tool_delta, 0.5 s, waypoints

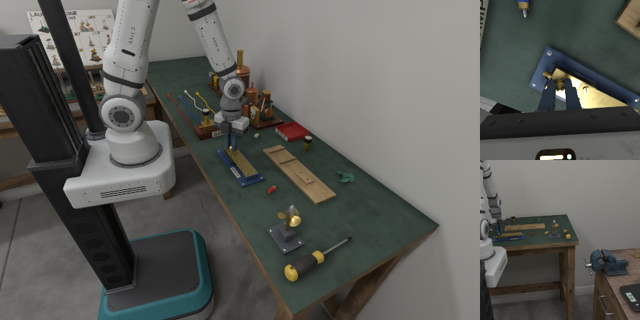R -18 505 735, 0 100 0, 87 0 -49, 14. Camera 1426, 2 61 79, 100 -3 0

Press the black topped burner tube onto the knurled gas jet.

R500500499499500511515
